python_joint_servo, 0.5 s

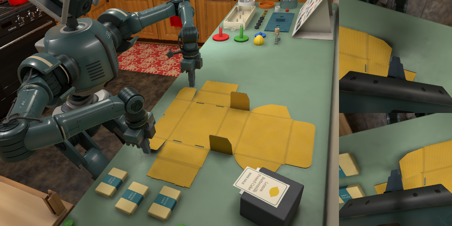R joints 100 57 -102 120 -84 80 -120, 390 -210 30, -1 8 -100, -2 100 8, 0. L joints 99 56 -100 121 -86 80 -115, 385 199 30, 1 -8 -100, -2 100 -8, 0. Torso joints 323. Base. Camera 817 -742 675, -41 68 -61, 90 43 -12
right.servo_j([1.752, 1.003, -1.787, 2.087, -1.470, 1.397, -2.099])
right.gripper.move(0.000)
left.servo_j([1.721, 0.985, -1.751, 2.115, -1.496, 1.405, -2.006])
left.gripper.move(0.000)
torso.move(0.323)
base.move(0.000, 0.000, 0.000)

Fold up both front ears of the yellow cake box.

right.servo_j([1.718, 1.038, -1.749, 2.085, -1.410, 1.305, -2.147])
left.servo_j([1.714, 1.018, -1.743, 2.114, -1.432, 1.294, -2.053])
